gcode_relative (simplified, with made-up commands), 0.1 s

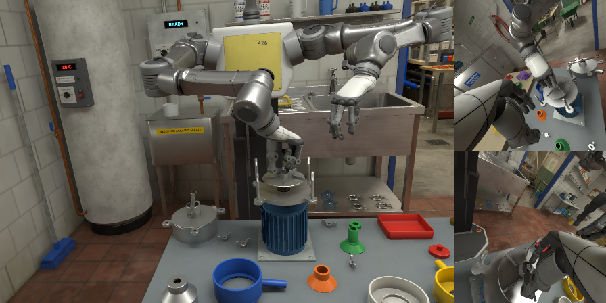R 597 86 242, 1 -2 -100, -58 82 -2, 9, tips 17 33 122, 18 68 122, 7 49 68, -11 45 61. L 573 249 342, 0 0 -100, -71 70 0, 40, tips 14 -23 134, 26 -78 135, 7 -79 135, -11 -43 71. Base. Camera 1456 41 602, -94 -12 -32, -10 99 -7

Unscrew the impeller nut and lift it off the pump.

T1 G91 G1 X0.0 Y-0.3 Z0.1 A0.0 B-0.2 C-10.3 S8.7
T1 M100 (thumb) 0.3 1.5 -0.1
T2 G91 G1 X-0.3 Y0.3 Z0.1 A0.0 B0.0 C0.0 S40.0
